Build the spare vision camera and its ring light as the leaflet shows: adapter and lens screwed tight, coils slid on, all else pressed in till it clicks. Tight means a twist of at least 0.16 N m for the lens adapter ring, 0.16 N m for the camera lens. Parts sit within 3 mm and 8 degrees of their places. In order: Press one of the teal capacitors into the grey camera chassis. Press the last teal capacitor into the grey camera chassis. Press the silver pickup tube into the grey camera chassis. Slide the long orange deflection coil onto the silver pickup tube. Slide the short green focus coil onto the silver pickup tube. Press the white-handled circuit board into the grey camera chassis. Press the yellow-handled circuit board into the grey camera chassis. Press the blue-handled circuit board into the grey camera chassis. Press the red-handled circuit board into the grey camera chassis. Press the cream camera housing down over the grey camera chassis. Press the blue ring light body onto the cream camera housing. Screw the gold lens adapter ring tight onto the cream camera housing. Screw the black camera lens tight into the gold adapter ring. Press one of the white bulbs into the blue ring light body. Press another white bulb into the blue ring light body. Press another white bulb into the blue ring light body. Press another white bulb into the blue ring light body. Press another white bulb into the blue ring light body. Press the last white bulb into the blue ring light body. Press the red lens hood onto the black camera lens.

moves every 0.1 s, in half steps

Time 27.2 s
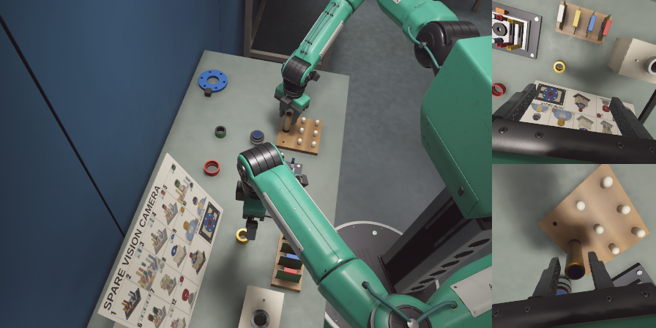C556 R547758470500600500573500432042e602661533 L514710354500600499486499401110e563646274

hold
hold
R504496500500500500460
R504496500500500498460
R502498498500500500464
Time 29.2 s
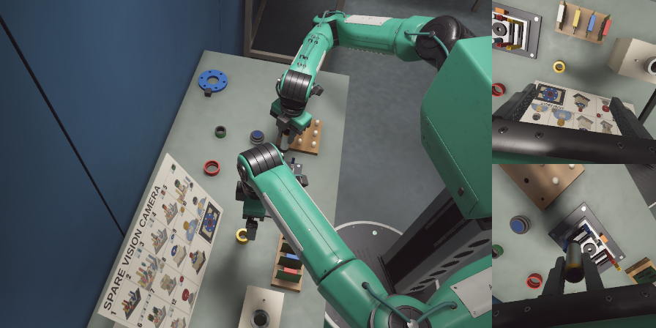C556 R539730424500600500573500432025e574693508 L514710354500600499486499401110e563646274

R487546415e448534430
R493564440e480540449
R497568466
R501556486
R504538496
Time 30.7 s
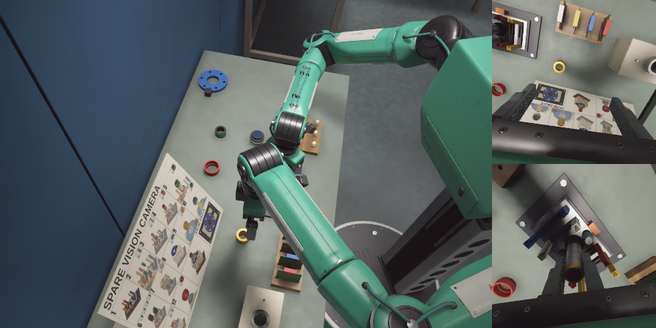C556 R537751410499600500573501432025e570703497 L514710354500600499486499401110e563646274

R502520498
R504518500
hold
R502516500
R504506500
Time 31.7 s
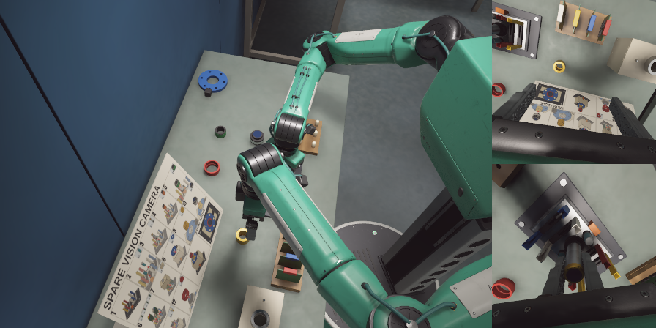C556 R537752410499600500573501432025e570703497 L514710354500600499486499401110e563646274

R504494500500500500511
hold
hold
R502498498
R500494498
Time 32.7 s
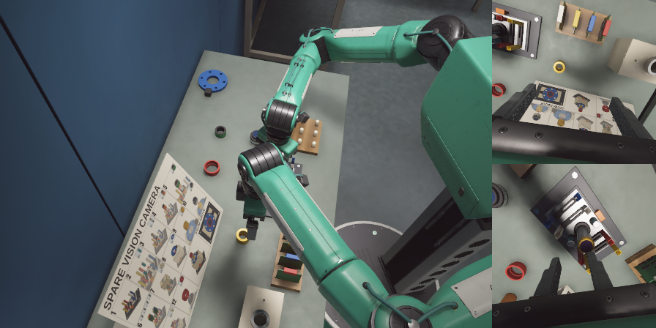C556 R528739411499600500575500434051e566699496 L514709354500600499486499401110e563646274

R400488508500490500500
R394502509500490500500
R398506508500492500500
R398510506500492502500
R398514508500490502500
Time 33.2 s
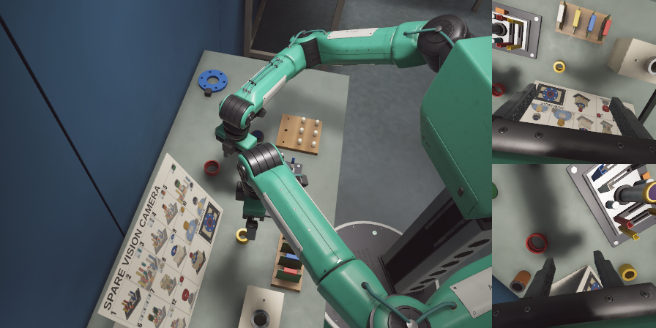C556 R499741414500600499581499441058e557696488 L514710354500600499486499401110e563646274

R398516508500490502500
R396518508500490502500
R396522508502490502500
R398524508502492502500
R400528508500492502500
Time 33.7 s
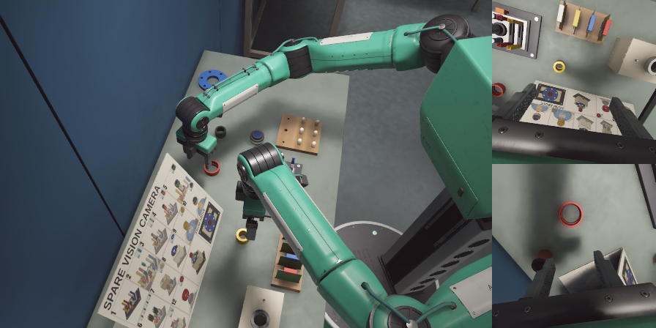C556 R471747416501600500585499448058e547693474 L514710354500600499486499401110e563646274

R402532508500492502500
R412536505500492504500
R426536504500492504500
R452534504
R476526502502498502500
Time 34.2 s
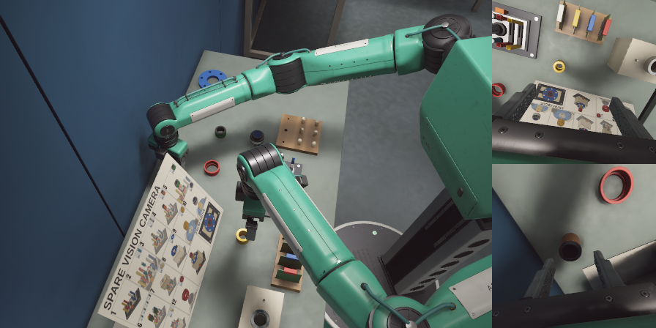C556 R452757418501600499588499453058e538688454 L514710354500600499486499401110e563646274

R494514500
R502502500
hold
hold
hold
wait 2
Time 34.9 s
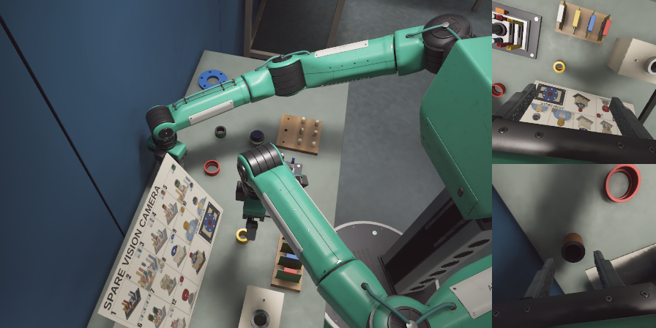C556 R451758418500600500588500453058e538688452 L514710354500600499486499401110e563646274

hold
hold
R506520502
R506542504
R504546504
R502534502
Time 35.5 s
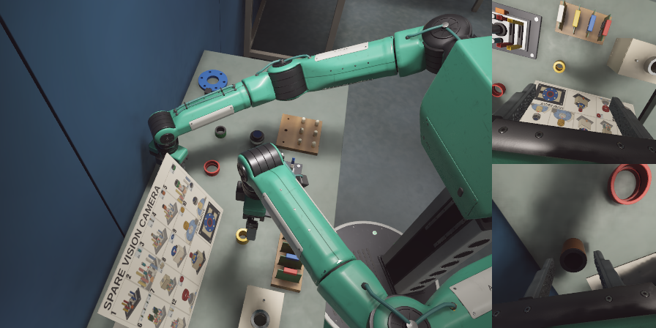C556 R452765419501600500588500453058e538690448 L514710354500600499486499401110e563646274

R504518498
R506504500
hold
R506498502500500502460
R504498500500500500460
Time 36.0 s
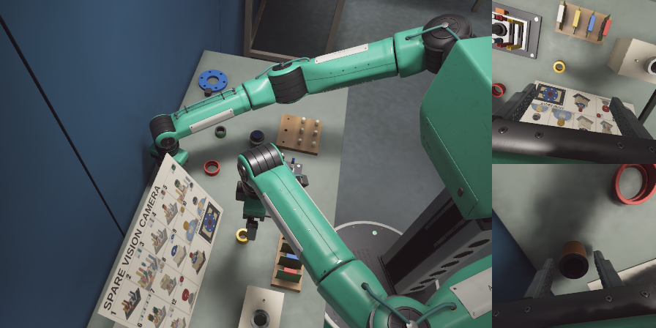C556 R452768419500600500588500453058e538691447 L514710354500600499486499401110e563646274

R504496500500500500460
R504496498500500500490
R506492500500500500490
R516474499500500500490
R530452498e506498552
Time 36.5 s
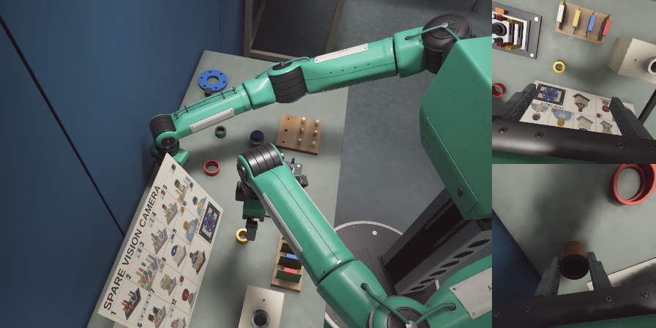C556 R453766419500600500588500453038e539691450 L514710354500600499486499401110e563646274

R554440496
R578436492
R594438490
R598442490
R599448488
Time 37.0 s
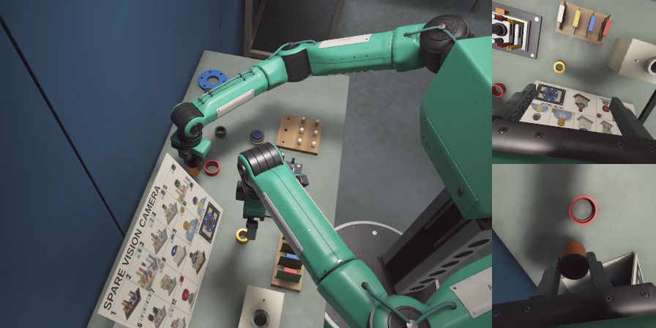C556 R472751417499600500588501453038e547693473 L514709354500600499486499401110e563646274

R599450488
R597454488
R601456488e524496544
R605456487
R604458490
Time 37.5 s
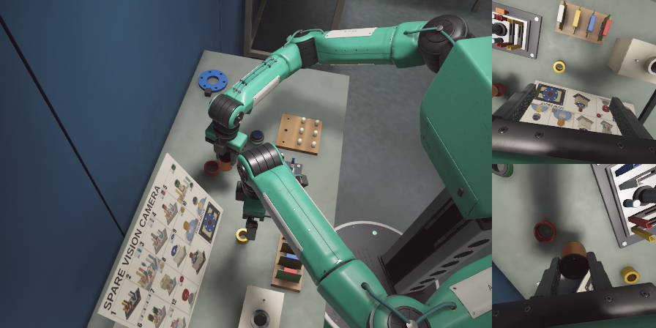C556 R498740414500600500588500453038e555693487 L514710354500600499486499401110e563646274

R605462487
R603466488
R603468488
R605472487502500500500
R599482488e511498515
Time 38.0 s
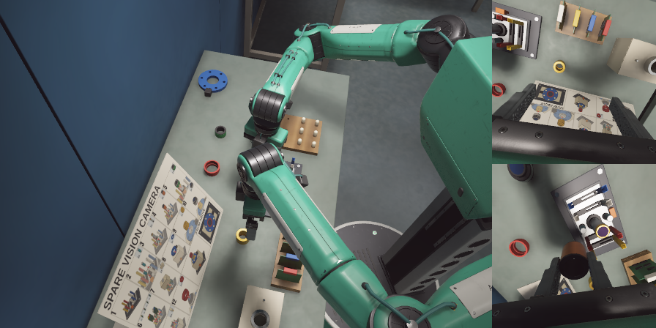C556 R524731411499600500588501453038e561694495 L514710354500600499486499401110e563646274

R585496489e503484516
R555510492e501488512
R526518494
R510514497
R504504498
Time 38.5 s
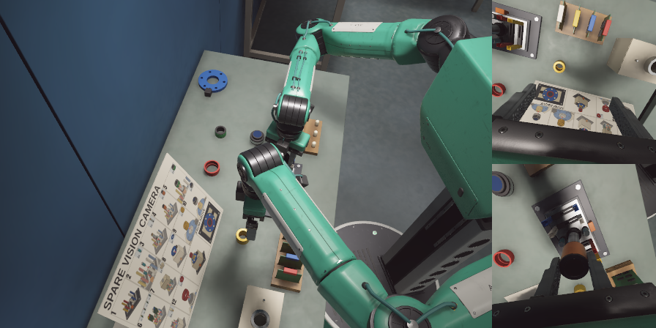C556 R537734410500600500588500453038e562693498 L514710354500600499486499401110e563646274

hold
hold
R504500500
R502506500
R502510500
R502514500
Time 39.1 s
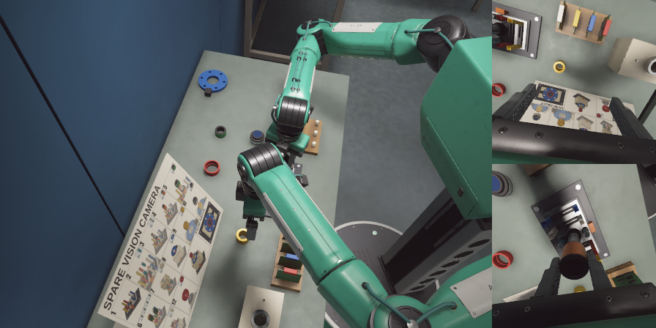C556 R537736410500600500588500453038e563693498 L514710354500600499486499401110e563646274

R502530498500500500500
R502548498
R502562498
R502568498
R502562498
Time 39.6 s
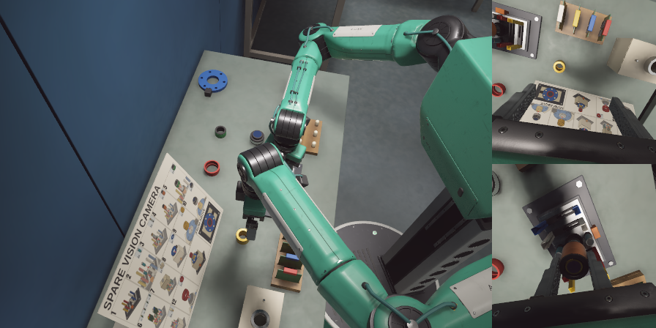C556 R537749410500600501588500453038e566698498 L514710354500600499486499401110e563646274

R502550498
R504530498
R502514498
R502506500
R502504500
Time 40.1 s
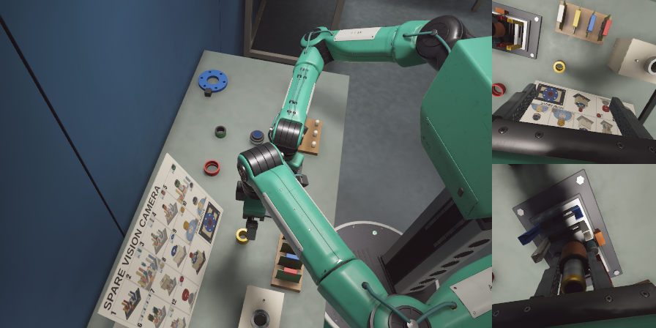C556 R537758410500600500588500453038e568700497 L514710354500600499486499401110e563646274

hold
hold
R502504498500500500510
hold
hold
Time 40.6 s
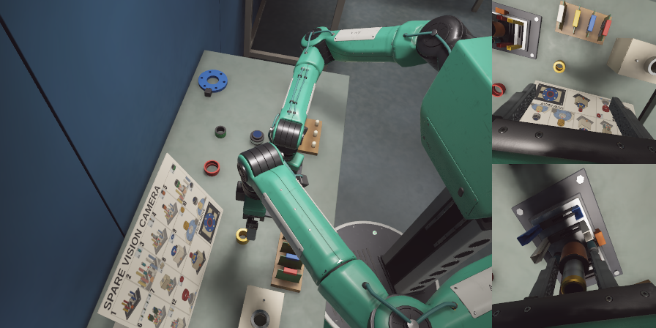C556 R537758410500600500588500453048e568700497 L514710354500600499486499401110e563646274

hold
R504496500
R504474500
R500446502
R491420511
R480412526500500500510
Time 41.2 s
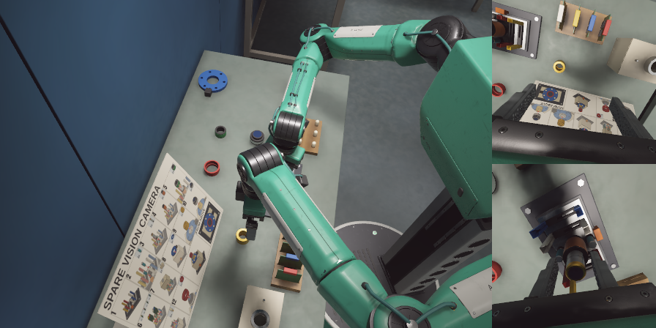C556 R536748411500600500588500453048e566697499 L514710354500600499486499401110e563646274

R462428547
R445450567
R436474577
R432490580
R432502582
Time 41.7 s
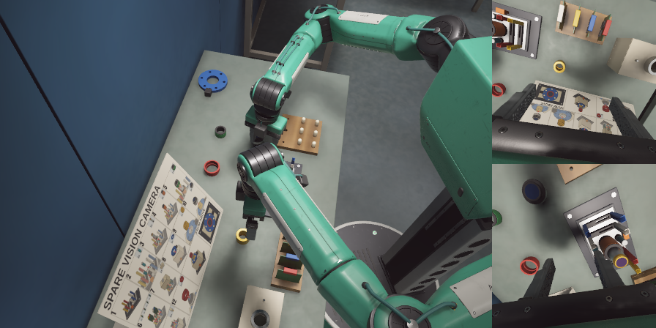C556 R521737429500600500588500453058e569686508 L514710354500600499486499401110e563646274

R432508580
R434518580e507478515
R434524578
R436532575
R440540573
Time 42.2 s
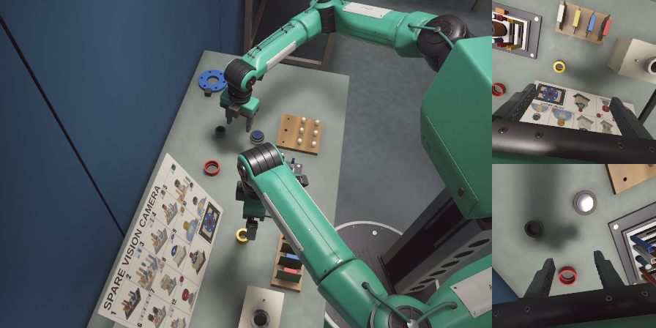C556 R503743450501600500588499453058e571681513 L514710354500600499486499401110e563646274

R443550569
R447558562
R458564550
R471564534
R485554517
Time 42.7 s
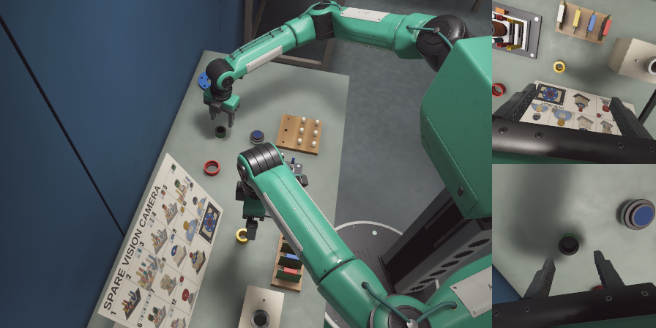C556 R489759466501600500588499453058e570686509 L514710354500600499486499401110e563646274

R495538506
R500518498
hold
R504498498
hold
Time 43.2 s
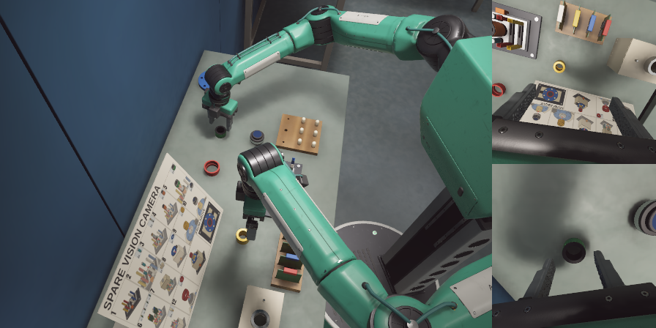C556 R488764467500600500588500453058e570688508 L514710354500600499486499401110e563646274

R504502500
R504520498
R504540498
R502544498
R502536498
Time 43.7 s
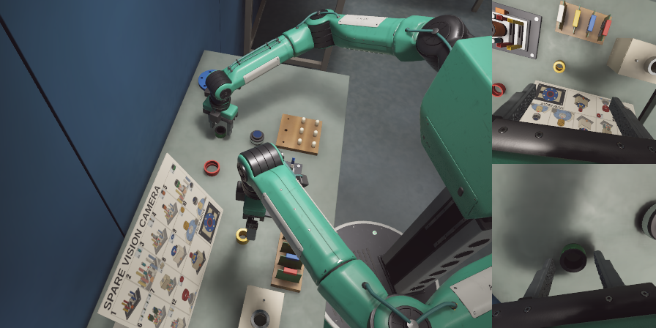C556 R489771467500600500589500454058e570691506 L514710354500600499486499401110e563646274

R502520498
hold
hold
R504496498500500500460
R504496500500500500460
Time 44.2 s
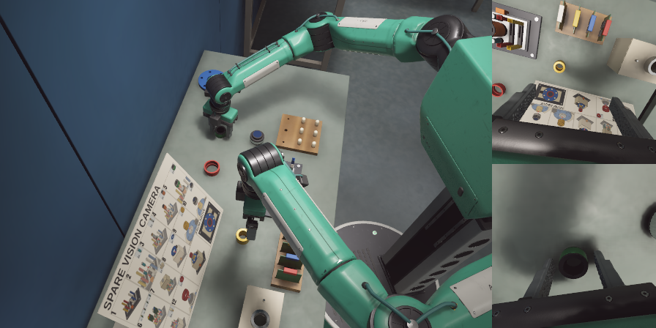C556 R489774467500600500589500453058e569692505 L514710354500600499486499401110e563646274

R502496500500500500460
R502498498500500500490
R504494496500500500490
R509474489500500500490
R518452480
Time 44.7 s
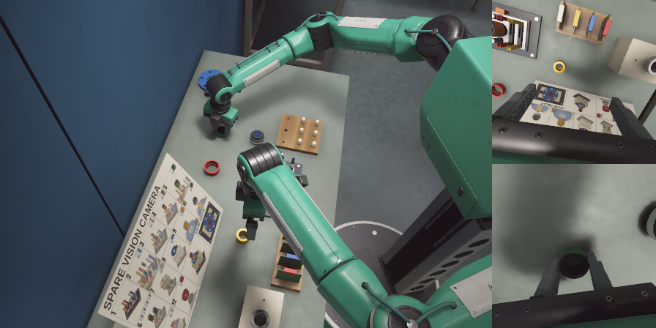C556 R489773466500600500589500454039e570691506 L514710354500600499486499401110e563646274

R535436463
R550432444
R559434433e503480514
R562440429
R564444427
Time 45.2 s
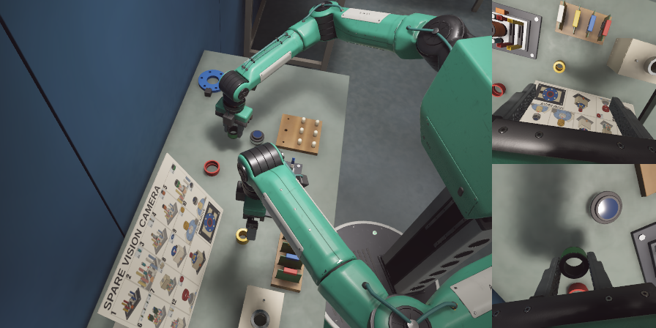C556 R502756452500600500588500453039e572686511 L514709354500600499486499401110e563646274

R564448425
R564448423
R566450422
R566456422
R568458420
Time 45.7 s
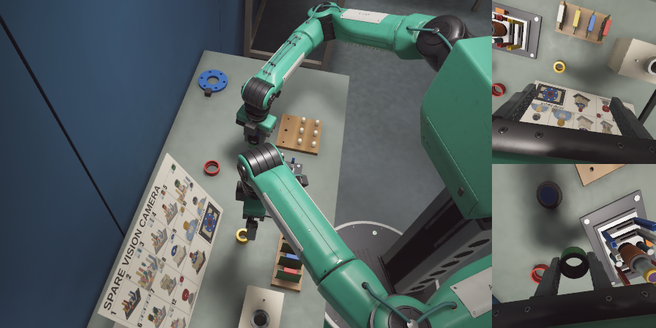C556 R518744432500600500588500453039e570687509 L514710354500600499486499401110e563646274

R570462418
R568466420
R564478425
R557492435
R537508457
